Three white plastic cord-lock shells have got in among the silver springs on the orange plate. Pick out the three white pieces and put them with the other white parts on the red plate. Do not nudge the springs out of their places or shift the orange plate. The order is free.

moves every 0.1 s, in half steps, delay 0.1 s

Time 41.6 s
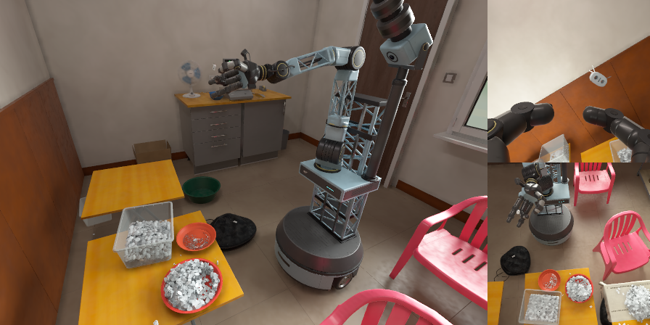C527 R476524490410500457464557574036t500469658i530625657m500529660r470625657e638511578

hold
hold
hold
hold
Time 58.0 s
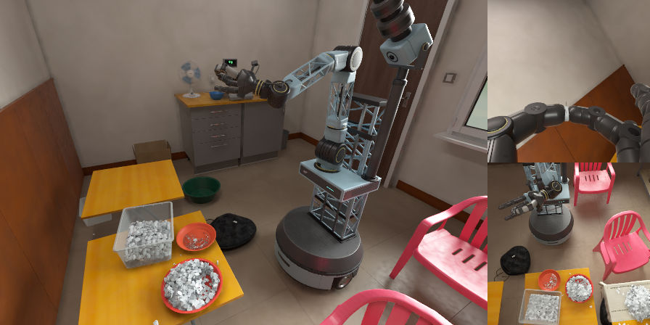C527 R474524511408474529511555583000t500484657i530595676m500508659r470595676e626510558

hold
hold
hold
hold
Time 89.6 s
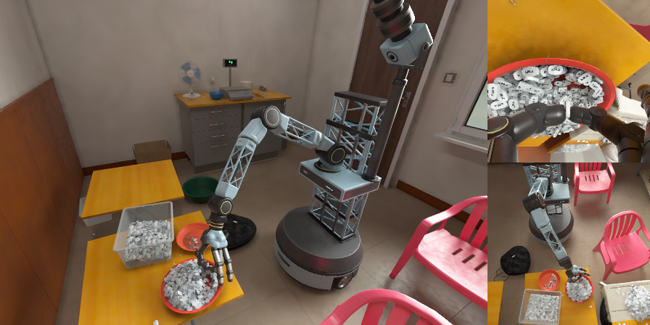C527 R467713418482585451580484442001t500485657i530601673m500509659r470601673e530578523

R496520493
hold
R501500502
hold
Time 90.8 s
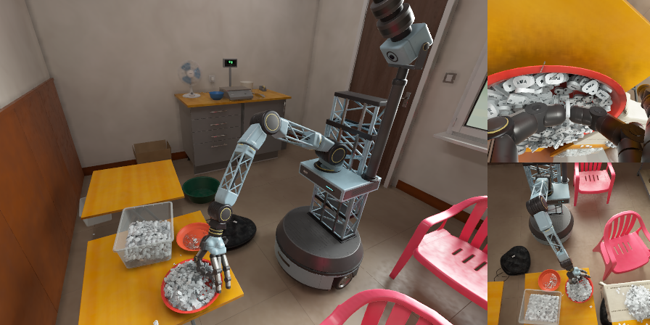C527 R466718416480585452579485441001t500485657i530601673m500509659r470601673e529582519

hold
hold
hold
hold
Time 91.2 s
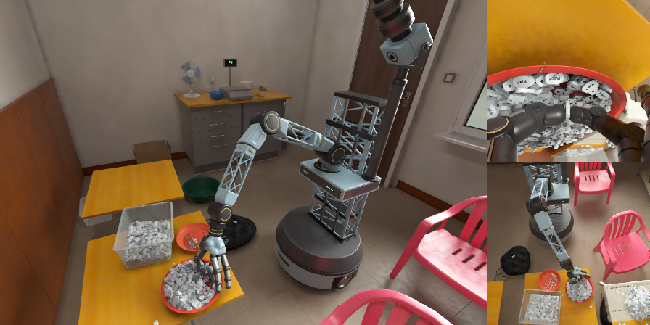C527 R466718416480585452579485441001t500485657i530601673m500509659r470601673e529582519

hold
hold
hold
hold
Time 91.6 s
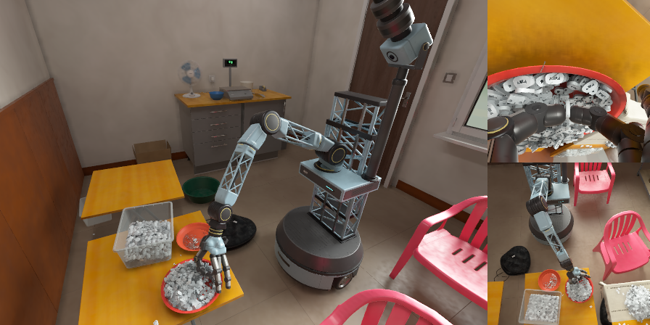C527 R466718416480585452579485441001t500485657i530601673m500509659r470601673e529582519

hold
hold
hold
hold
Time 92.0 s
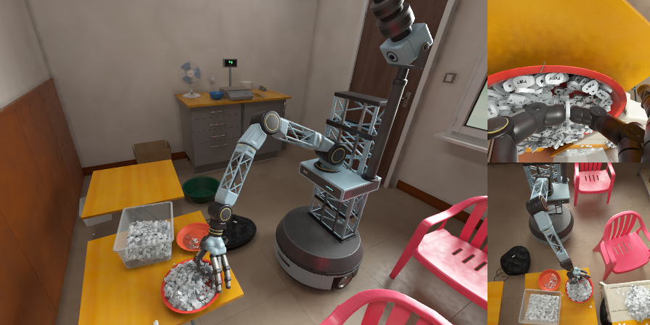C527 R466718416480585452579485441001t500485657i530601673m500509659r470601673e529582519

hold
hold
hold
hold
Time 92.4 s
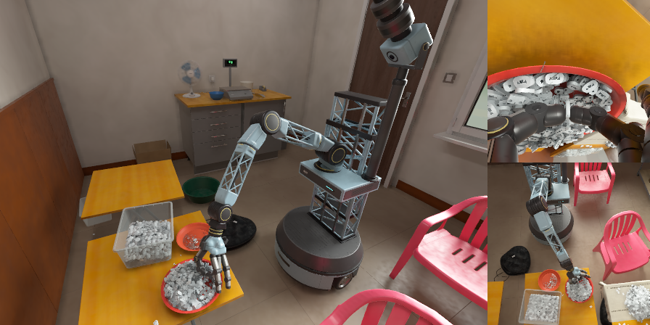C527 R466718416480585452579485441001t500485657i530601673m500509659r470601673e529582519

hold
hold
hold
hold
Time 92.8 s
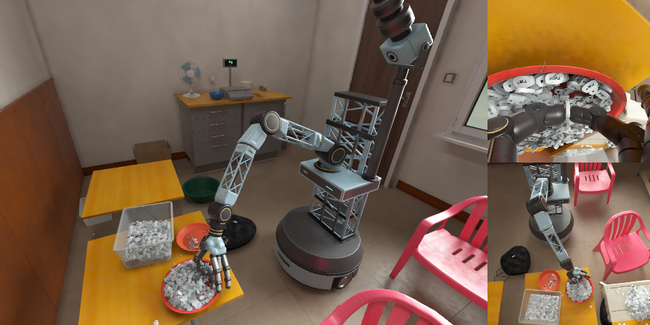C527 R466718416480585452579485441001t500485657i530601673m500509659r470601673e529582519

hold
hold
hold
hold
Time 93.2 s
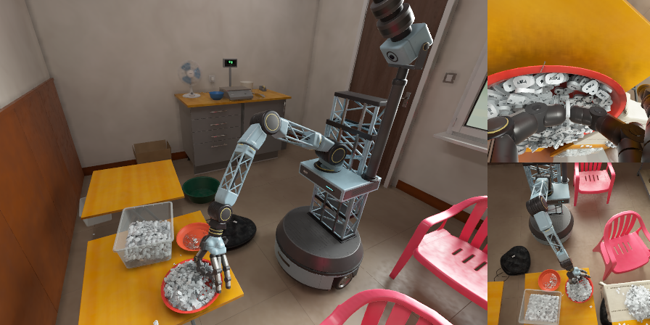C527 R466718416480585452579485441001t500485657i530601673m500509659r470601673e529582519

hold
hold
hold
hold
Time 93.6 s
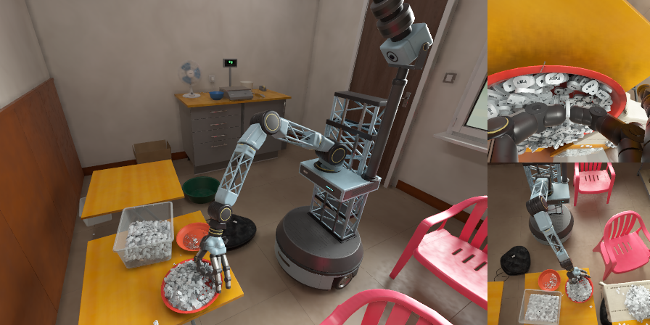C527 R466718416480585452579485441001t500485657i530601673m500509659r470601673e529582519

hold
hold
R500508500t500501499m500498499
R500514500t500501500m500499500
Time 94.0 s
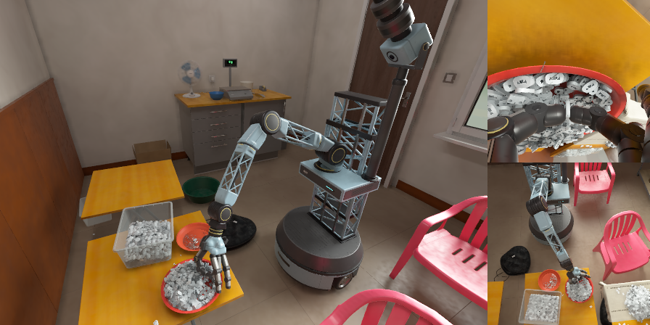C527 R466718416480585452579485441001t500485657i530601673m500509659r470601673e529582519

R500514500t500499500m500501500
R500506500
R500498500t500498500m500501500
R500496500t500498500m500501500
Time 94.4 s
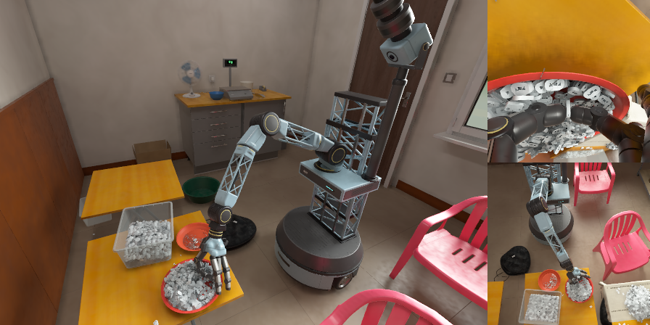C527 R466720416480585452579485441004t500484658i530601673m500511660r470601673e529583519

R500486500t500494500m500505500
R501478502t500490500i500511493m500510500r500511493
R501462502t500493500i500517489r500515490
R500452508501500498500t500497500i500518488r500515490e515466508
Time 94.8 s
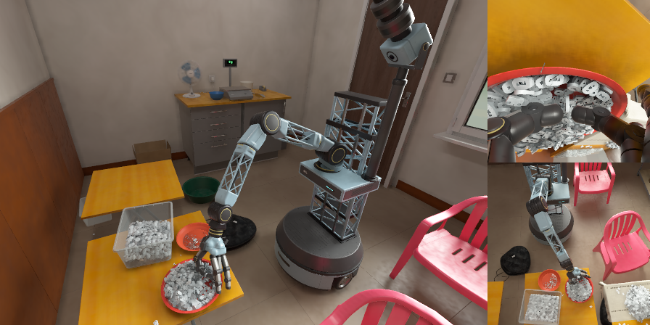C527 R466718416480585452579485441013t500479658i530603672m500515660r470603672e529581519

R497444537508500493500i500513491r500511492
R496446568516502491500t500501500i500508494r500507495
R493458592523502487500r500506496
R492470599525504486500i500502498r500505496
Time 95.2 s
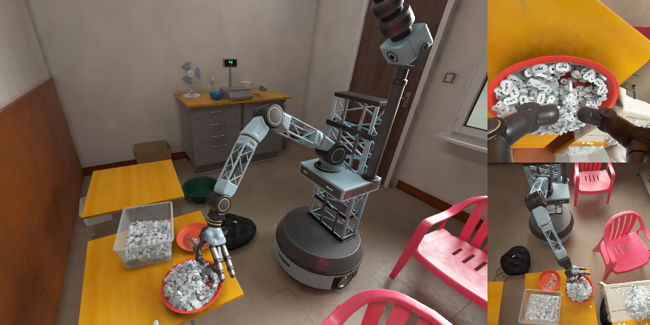C527 R465707423483588456579486440022t500476657i530623659m500521660r470619661e533573522

R490478604527504485500
R488480604527504485500r500501499
R474490600526502484500i500503498
R458502596525504486500r500503497
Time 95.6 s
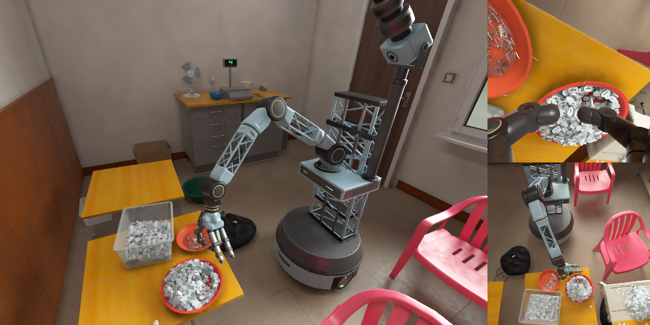C527 R464702443490595472576489436021t500477657i530622659m500521660r470621661e536566527

R444514590523504487500i500502498r500504497
R436518584521502487500
R431526582519502488500r500503497
R435530576518502490500
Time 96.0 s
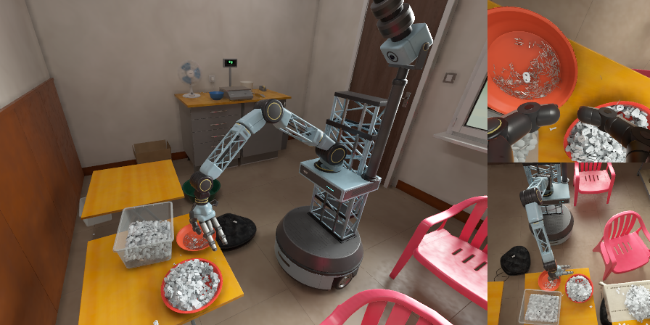C527 R454703462499599487574492433021t500477657i530625656m500521660r470623658e532571529

R450542555513502494500
R466552527508502498500
R483552507
R491538499502500501500
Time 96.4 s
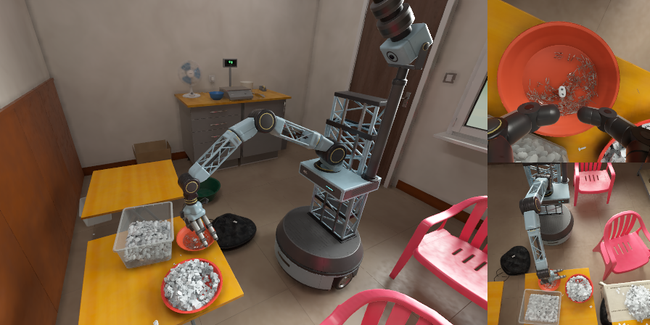C527 R444712473504600495573494432021t500477657i530625657m500521660r470625657e525583530

R496520499
hold
hold
hold
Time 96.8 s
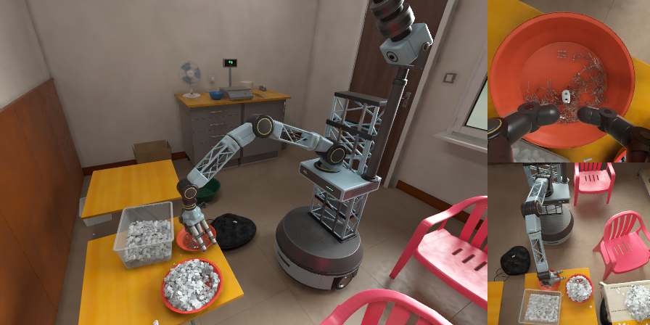C527 R443717473504600496573494431021t500477657i530625657m500521660r470625657e523587528

hold
hold
hold
hold
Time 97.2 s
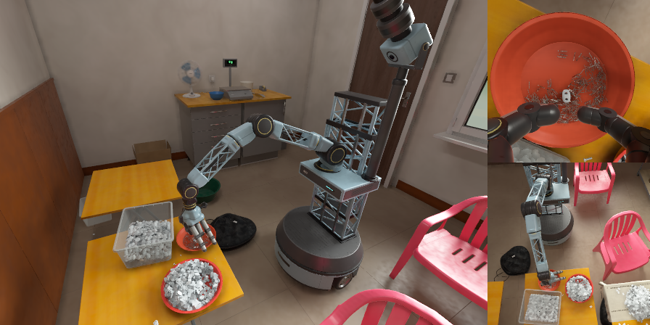C527 R443717473504600496573495431021t500477657i530625657m500521660r470625657e523587528

hold
hold
hold
hold
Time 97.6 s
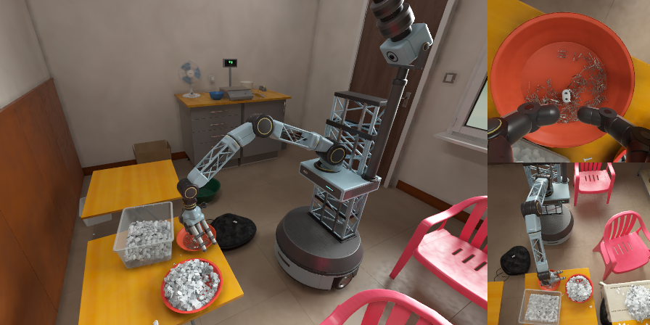C527 R443717473504600496573495431021t500477657i530625657m500521660r470625657e523587528

hold
hold
hold
hold
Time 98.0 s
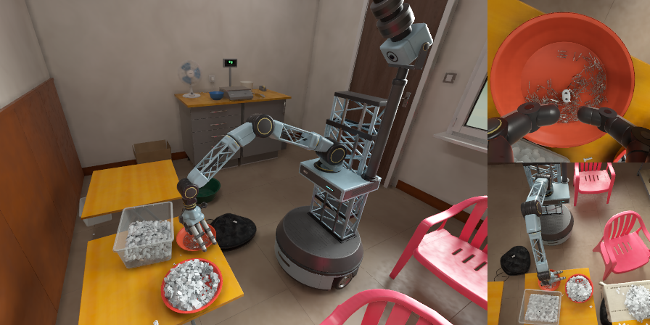C527 R443717473504600496573495431021t500477657i530625657m500521660r470625657e523587528

hold
hold
hold
hold
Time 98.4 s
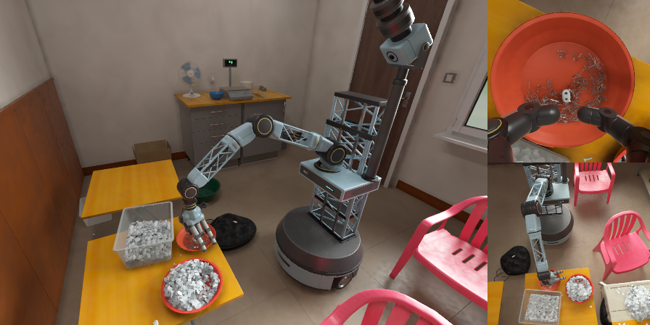C527 R443717473504600496573495431021t500477657i530625657m500521660r470625657e523587528

hold
hold
hold
hold
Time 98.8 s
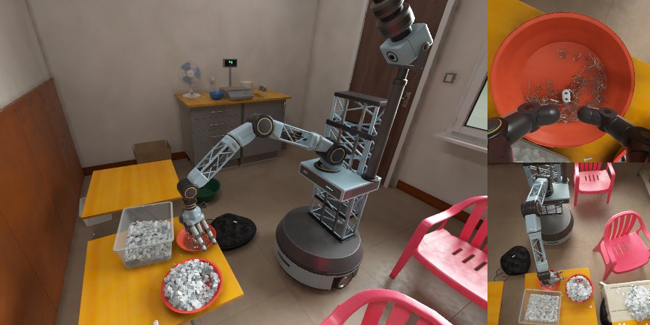C527 R443717473504600496573495431021t500477657i530625657m500521660r470625657e523587528

hold
hold
hold
hold
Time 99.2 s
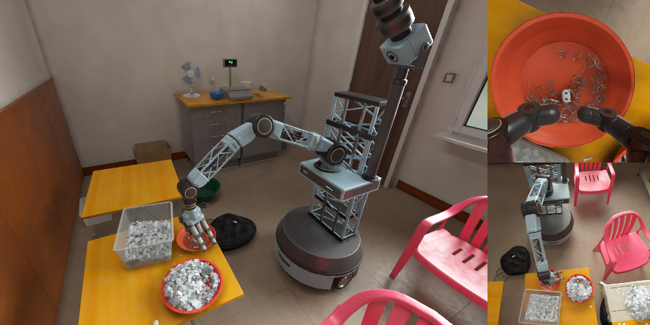C527 R443717473504600496573495431021t500477657i530625657m500521660r470625657e523587528

hold
hold
hold
hold
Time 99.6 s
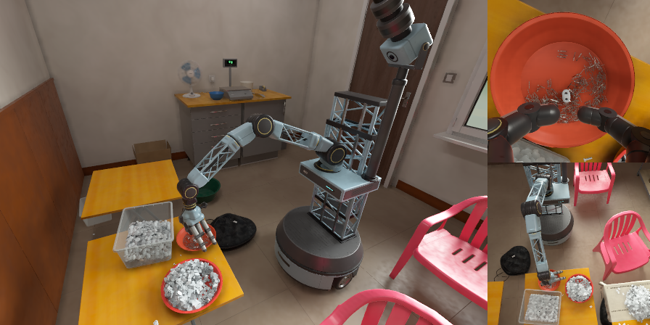C527 R443717473504600496573495431021t500477657i530625657m500521660r470625657e523587528

hold
hold
hold
hold
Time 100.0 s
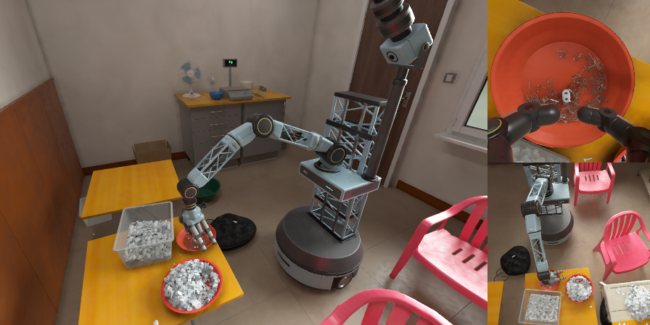C527 R443717473504600496573495431021t500477657i530625657m500521660r470625657e523587528

hold
hold
hold
R501520504t500503500m500497500
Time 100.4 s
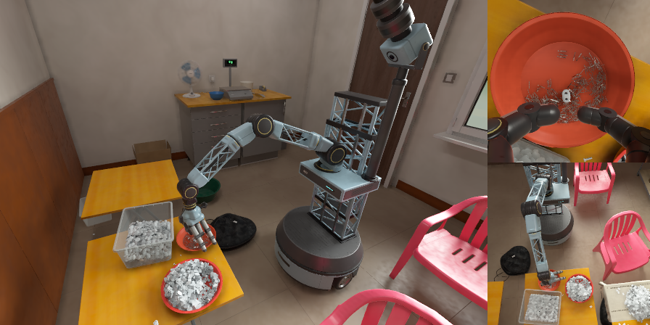C527 R443717473504600496573495431021t500477657i530625657m500521660r470625657e523587528

R502538508t500505500m500495500e494518494
R502542508m500495500
R501528502t500504500m500495500
R501516502t500503500m500495500
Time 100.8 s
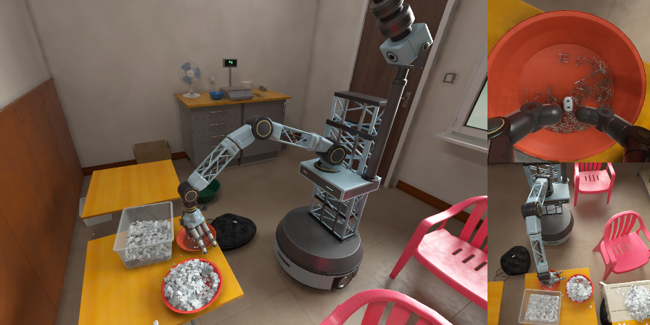C527 R443722474504600496573495431014t500480657i530625657m500517660r470625657e523590527

R501510502t500503500m500495500
R500502500t500503500m500495500
Rt500504500m500495500
Rt500500499m500499499
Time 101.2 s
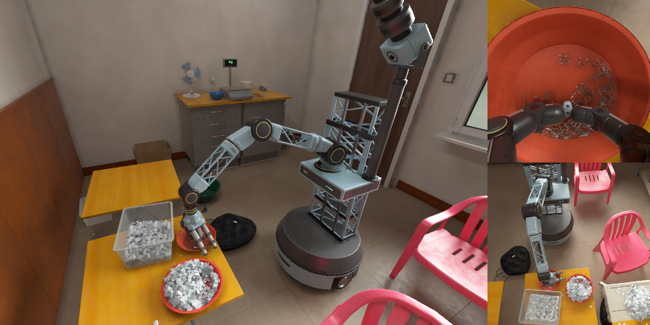C527 R443725474504600496573495431006t500483658i530625657m500512660r470625657e522591527

R502500501t500502499i500496503m500495497r500496503
R502490499t500503498i500493506m500494496r500493506
R504476499t500503499i500493506m500494497r500493506
R505460496i500492506r500492506
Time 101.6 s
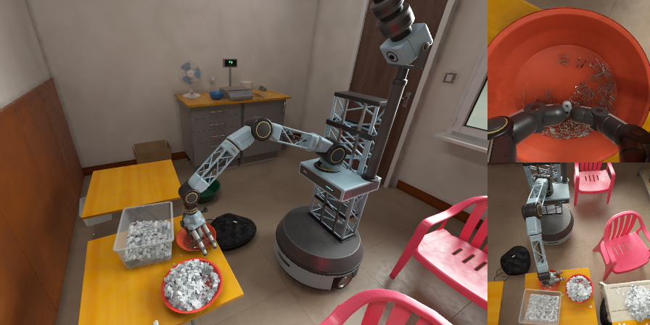C527 R443724474504600496573495431005t500484658i530622659m500511660r470621659e522591527

R506450494i500492506r500492506
R508442485498502501500i500492506r500492506
R515438473495504504500i500492505r500492505
R522432456490506507500i500492505r500492505
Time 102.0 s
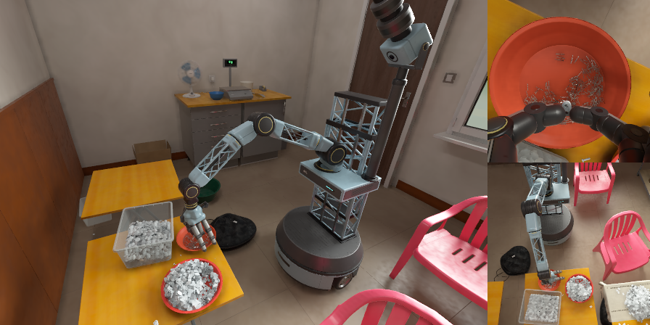C527 R444715473503600496572495431004t500483658i530612667m500511660r470612667e525584528

R530430441486508510500
R534450421485512513500i500494504r500493504
R538480407483512513500
R539502400481512514500
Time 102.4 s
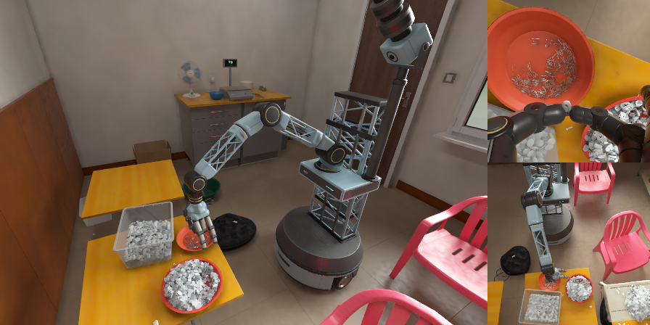C527 R449702461496599487569494427004t500483658i530604672m500511660r470604672e532572527

R539506400479512515500
R538506398480512517500i500500499
R538508398480512517500
R538508398480512517500
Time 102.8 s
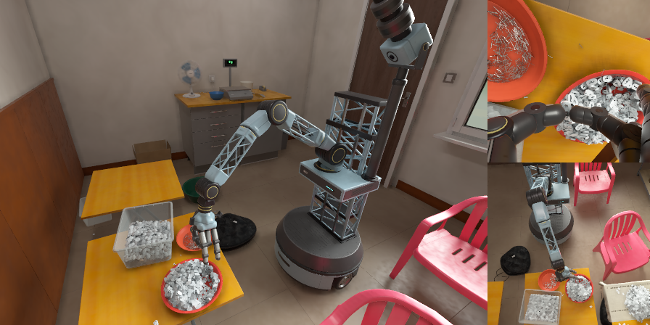C527 R457703440484596476563491423004t500483658i530601674m500511660r470600674e537568519

R539512400480512517500i500499500
R532530407482512516500
R525552417485510513500
R515564439488506510500
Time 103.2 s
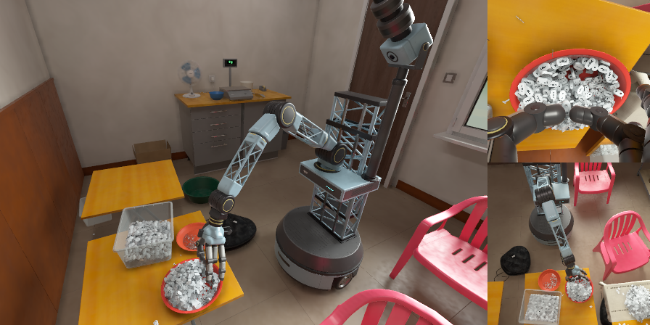C527 R464705420472590466557487419004t500483658i530600673m500511660r470600674e544568507

R507562460492504509500
R501550477
R500538481497502503500
R500520492
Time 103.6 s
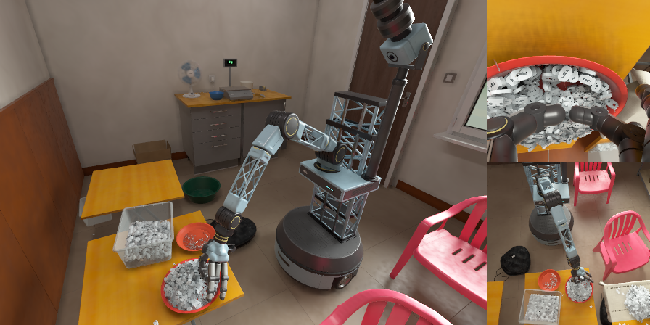C527 R466717410466586462555485418004t500483658i530600673m500511660r470600674e546576496

hold
R501500502
hold
hold
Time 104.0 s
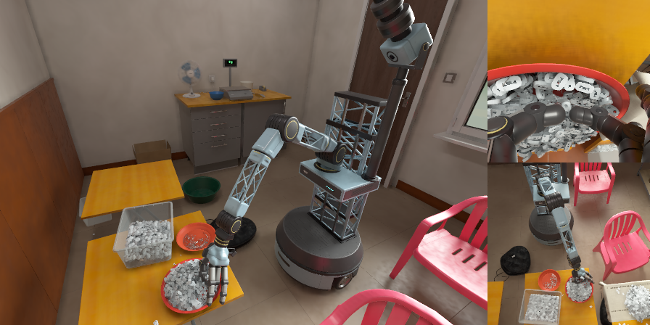C527 R466720409465585461554485418004t500483658i530600673m500511660r470600674e546578495

R500500500
hold
hold
hold
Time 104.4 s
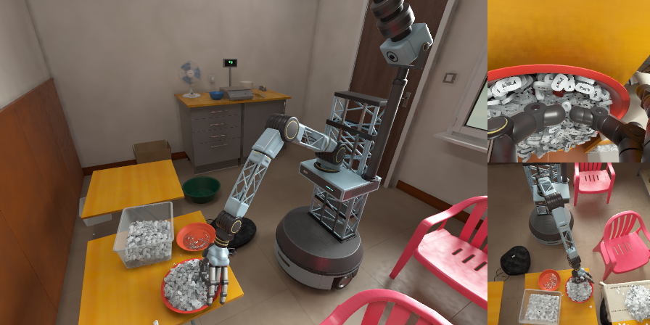C527 R466720409465585461554485418004t500483658i530600673m500511660r470600674e546579495

hold
hold
hold
hold
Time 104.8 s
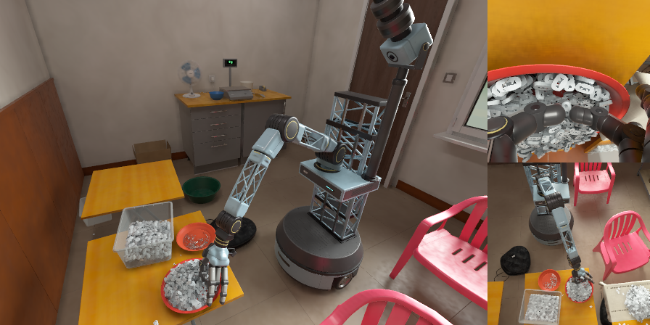C527 R466720409465585461554485418004t500483658i530600673m500511660r470600674e546579495

hold
hold
hold
hold
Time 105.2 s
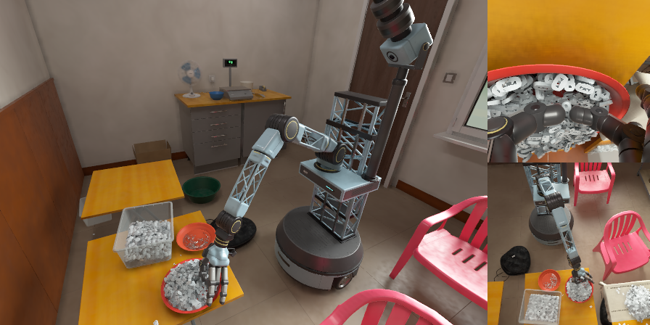C527 R466720409465585461554485418004t500483658i530600673m500511660r470600674e546579495

hold
hold
hold
hold
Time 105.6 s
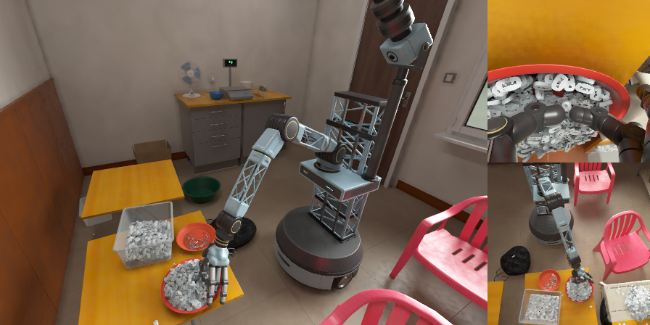C527 R466720409465585461554485418004t500483658i530600673m500511660r470600674e546579495

hold
hold
hold
hold
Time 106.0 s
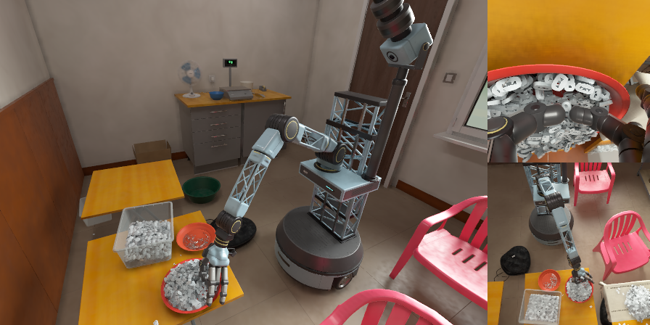C527 R466720409465585461554485418004t500483658i530600673m500511660r470600674e546579495

hold
hold
hold
hold
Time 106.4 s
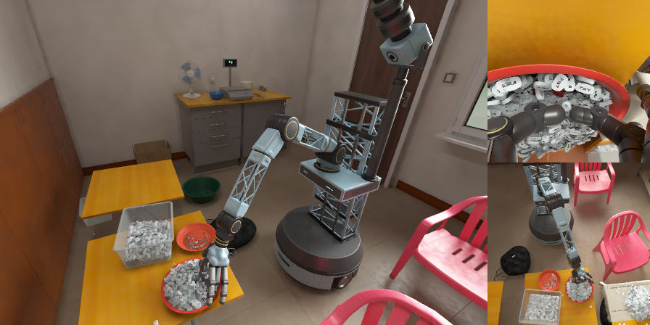C527 R466720409465585461554485418004t500483658i530600673m500511660r470600674e546579495

R500502500m500497499
Rt500501500m500499500
Rt500499500m500501500
R500498500
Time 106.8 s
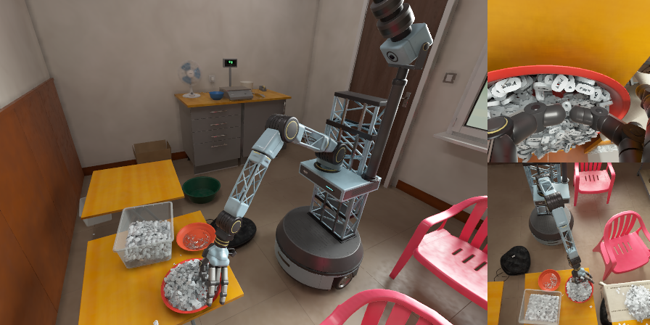C527 R466720409465585461554485418004t500484658i530600673m500511661r470600674e545579495

R500496500t500498500m500501500
R500494500t500497500i500506497m500504500r500506497
R500492500t500494500i500513492m500507500r500515491
R501488502t500492500i500515491m500510500r500516490
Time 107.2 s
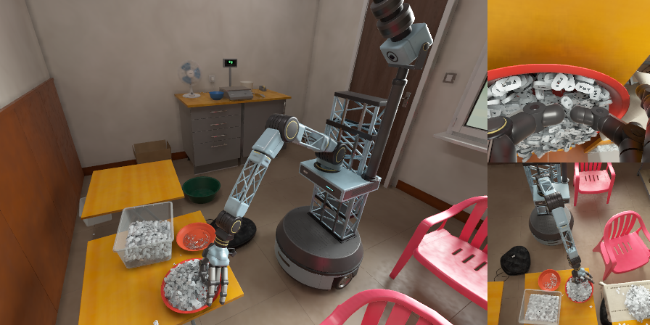C527 R466720409465585461554485418007t500482658i530601673m500512660r470601673e546578495

R504476505t500494500i500514491r500514490
R509460510t500497500i500510493r500511491
R520438517i500509493
R529426527r500505496
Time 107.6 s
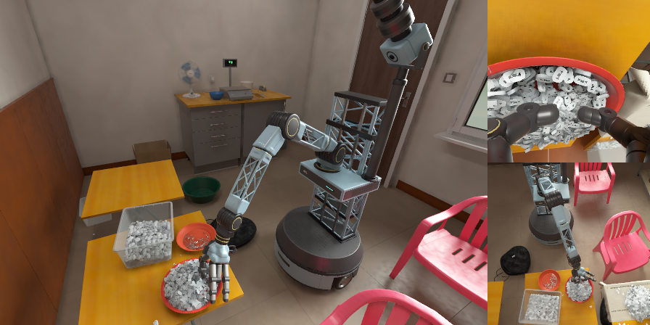C527 R466716409465585461554485418023t500476658i530617663m500521660r470618663e547575496

R541420538503500497500i500504496r500503498
R553424549505500494500i500502498
R561426555504500493500e544418549
R559430557504500493500r500501499e543422552
